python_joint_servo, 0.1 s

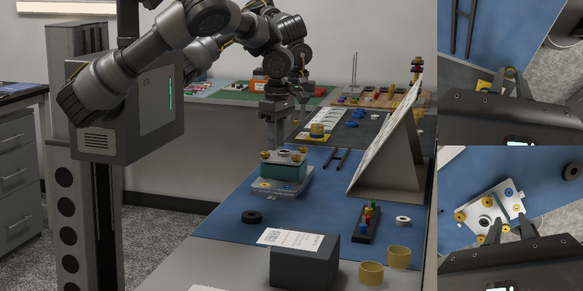R joints 129 0 -116 98 -59 35 21, 479 -17 135, -1 0 -100, -22 -98 0, 35. L joints 136 54 -128 122 -78 22 -107, 426 391 106, 0 0 -100, -98 -20 0, 25. Torso joints 577. Base. Camera 908 -1486 566, -36 89 -28, 93 37 0
right.servo_j([2.252, 0.003, -2.024, 1.714, -1.026, 0.618, 0.370])
right.gripper.move(0.035)
left.servo_j([2.371, 0.949, -2.230, 2.129, -1.365, 0.382, -1.868])
left.gripper.move(0.025)
torso.move(0.577)
base.move(0.000, 0.000, 0.000)

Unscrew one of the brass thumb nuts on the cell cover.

right.servo_j([2.294, -0.020, -2.051, 1.759, -0.949, 0.628, 0.071])
left.servo_j([2.373, 0.949, -2.230, 2.128, -1.366, 0.384, -1.869])
left.gripper.move(0.021)
